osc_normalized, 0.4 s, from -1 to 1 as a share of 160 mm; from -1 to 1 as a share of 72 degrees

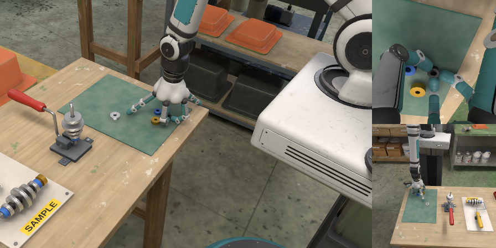R 489 -2 -1, 0 0 -100, -82 57 0, 17, tips 0 -17 132, 113 -37 129, 9 13 132, -10 13 132, -113 -37 129. Base. Camera 27 708 709, 37 -66 -65, -81 -57 12

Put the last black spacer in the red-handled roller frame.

[0.001, 0.004, 0.024, 0.001, -0.003, -0.009, 0.99, 0.000, 0.012, -0.011, -0.015, 0.005, 0.012, -0.004, -0.006, -0.012, 0.004, -0.007, -0.012, 0.021, 0.010, 0.018, 0.000, 0.000, 0.000]
